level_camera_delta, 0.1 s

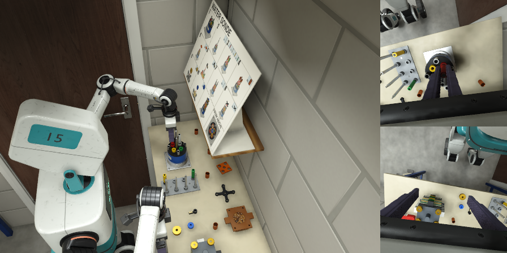R -100 992 435, 0 100 0, -25 0 97, 128. L -85 1094 982, 1 100 0, -12 0 99, 14. Base. Camera 1254, 0 72 70, 100 -1 0

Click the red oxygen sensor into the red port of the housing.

R502500501500500500500 L500503499499500501486 B500500500
